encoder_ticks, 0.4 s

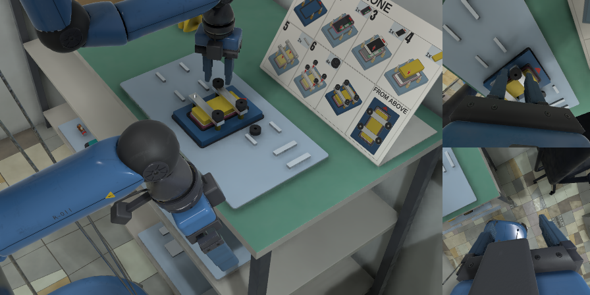R joints -13 -21 132 0 -88 -3, 369 -149 1025, 36 9 -93, 28 -96 2, 94. L joints 24 3 91 0 -94 -133, 426 370 910, 1 0 -100, 95 -32 0, 36. Torso joints 845. Base. Camera 324 -647 1723, 8 69 -72, 100 -10 1
1903,1804,3544,2051,1045,2009,94,2321,2084,3080,2047,984,539,36,845,0,0,2048

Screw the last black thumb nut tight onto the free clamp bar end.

1902,1805,3544,2051,1044,2010,94,2281,2093,3100,2048,953,968,36,845,0,0,2048
